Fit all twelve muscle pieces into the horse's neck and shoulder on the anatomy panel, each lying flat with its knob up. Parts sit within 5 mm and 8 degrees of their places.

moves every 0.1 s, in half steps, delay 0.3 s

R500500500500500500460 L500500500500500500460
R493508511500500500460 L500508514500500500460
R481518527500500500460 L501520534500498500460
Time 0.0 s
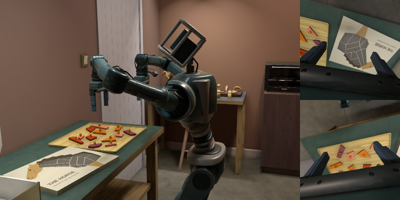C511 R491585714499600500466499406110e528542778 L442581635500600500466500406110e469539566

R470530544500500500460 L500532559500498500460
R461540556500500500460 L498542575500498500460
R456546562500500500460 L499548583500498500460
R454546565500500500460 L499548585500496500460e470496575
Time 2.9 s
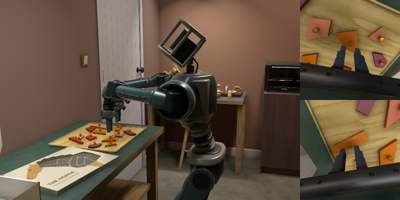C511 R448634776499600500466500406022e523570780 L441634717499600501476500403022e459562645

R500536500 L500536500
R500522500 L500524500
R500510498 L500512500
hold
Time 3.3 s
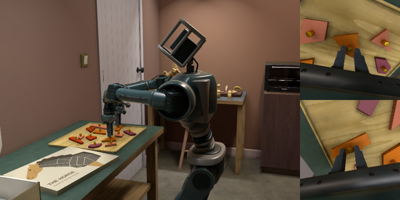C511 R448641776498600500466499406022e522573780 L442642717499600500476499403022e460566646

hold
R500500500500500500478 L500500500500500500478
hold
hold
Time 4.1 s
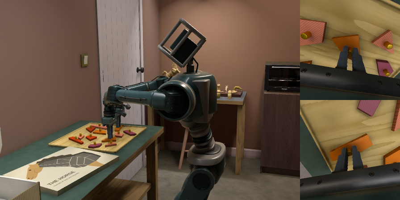C511 R448643775498600500466499406012e522575780 L442644717499600500476499403012e460568647

R506448497e505470507 L495446495
R530434486500496500500 L476438473
R557436474500494498500 L453446448
R574448464500494498500 L439460433e478468442
R583462459500494498500 L432476426
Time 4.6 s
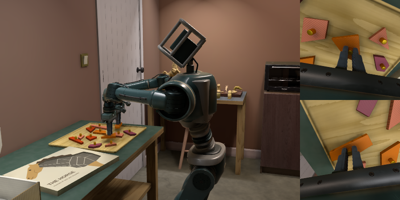C511 R449636775498600500467499406012e523572781 L441637716499600500476499403012e459565646

R589470458500496498500 L429482425
R589470458500496498500 L429484425
R589468458500494498500 L429482425
R589470458500494498500 L432484428500502500500
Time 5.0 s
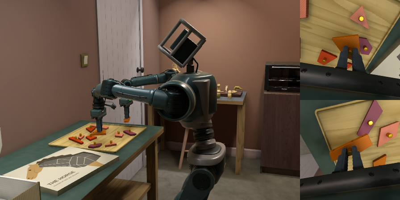C511 R465626767498600500471500404012e536566787 L427629701499600500476500403012e455559634

R589470458500494498500e558486510 L444486441
R589468458500494498500 L458490455
R589468458499494496500 L477494477
R587472458 L493498493
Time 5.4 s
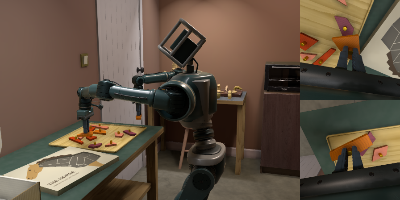C511 R482620759499600501474500403012e550565792 L414626687499600500475500403012e452558623

R572476466498496498500
R555482475498496498500
R528490486
hold
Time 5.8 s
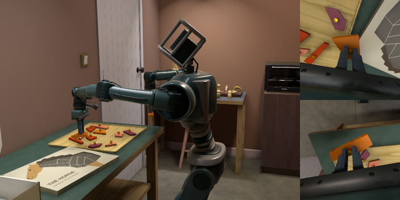C511 R501614749500600501478501402012e562563793 L408625680499600500475500403012e451559620

R500500500
hold
hold
B501503502
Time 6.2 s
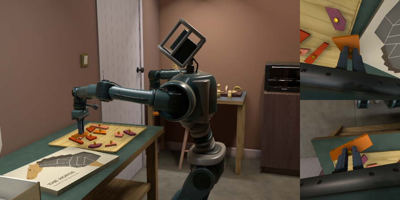C511 R509611746500600500480500402012e566563793 L408625680499600500475499403012e451558620

B504509504
B507516507
B509522510
B511527513
B513531514
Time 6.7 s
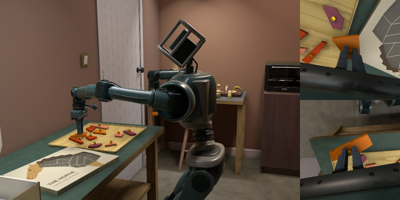C511 R506611744500600500481500402012e564563792 L406625678499600499476499403012e450558618

B514533515
B514534516
B513534516
B513533516
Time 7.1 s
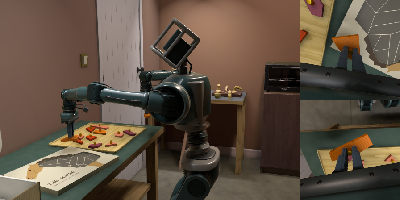C511 R494611732501600500485500401012e551563783 L396625661499600500479499402012e444558605

B512530514
B511526512
B509521510
B506516508
